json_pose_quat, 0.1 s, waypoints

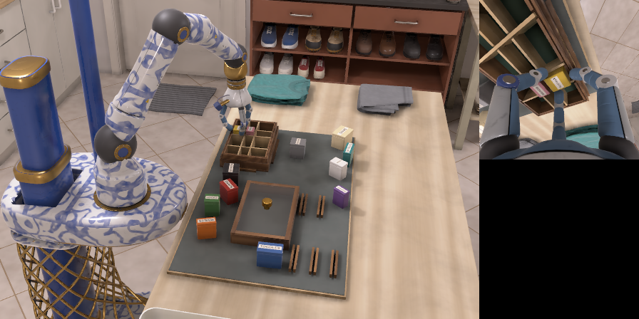R 317 386 73, 4 -1 -100, -50 86 -3, 41, tips 0 -29 146, 24 14 146, -25 14 146. Base. Camera 640 -1230 1038, -16 82 -55, 98 20 0
{"arm": {"position": [0.317, 0.386, 0.073], "rotation": [0.021, -0.261, 0.965, -0.009], "gripper": 0.041, "thumb": [0.000, -0.029, 0.146], "index": [0.024, 0.014, 0.146], "middle": [-0.025, 0.014, 0.146]}, "base": [0.000, 0.000, 0.000]}

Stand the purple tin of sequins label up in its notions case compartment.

{"arm": {"position": [0.317, 0.385, 0.074], "gripper": 0.042, "thumb": [0.000, -0.028, 0.146], "index": [0.026, 0.014, 0.147]}}
